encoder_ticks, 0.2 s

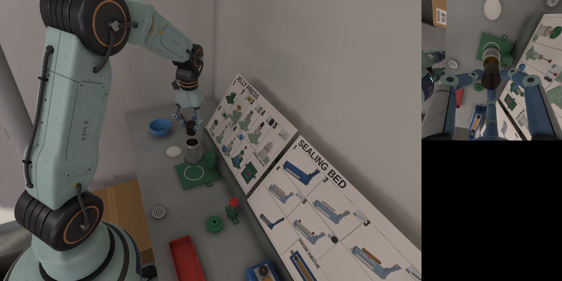R joints -33 17 103 -4 54 55, 391 252 1037, 0 1 -100, 94 -35 0, 35, tips 0 -26 146, 21 12 146, -23 13 147. Torso joints 285. Base. Camera 104 -390 1571, 38 65 -66, 87 -49 1
1677,2241,3217,1999,2663,2677,35,0,-26,146,21,12,146,-23,13,147,285,0,0,2048

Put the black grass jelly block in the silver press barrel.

1680,2242,3221,1997,2661,2678,20,0,-21,145,15,10,144,-16,8,144,285,0,0,2048
